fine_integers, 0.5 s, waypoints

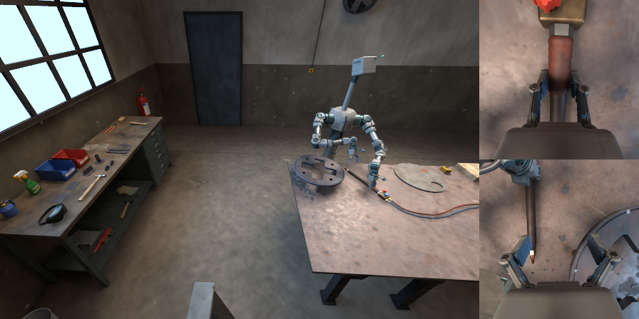R 518 44 194, 46 18 -87, 57 -81 14, 96. L 644 222 20, 26 17 -95, 55 -84 0, 37. Base. Camera 2122 -824 1333, -80 -11 -60, -13 99 0
51754,4376,19388,-28565,-9642,-8022,9600,64353,22240,2022,-28934,-8601,-4562,3703,0,0,0

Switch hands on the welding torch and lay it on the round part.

51288,6903,18525,-28635,-9527,-7995,9000,64421,22205,3996,-28932,-8601,-4542,33,1,0,-5
